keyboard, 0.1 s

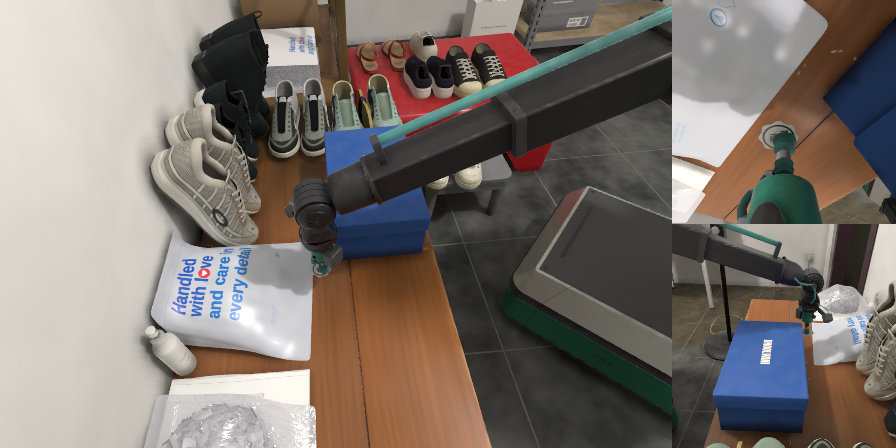R -64 633 419, 0 100 0, 61 0 79, 0. Camera 1101, -5 76 65, 100 6 0

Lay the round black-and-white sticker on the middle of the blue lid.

> a2 r23 s2
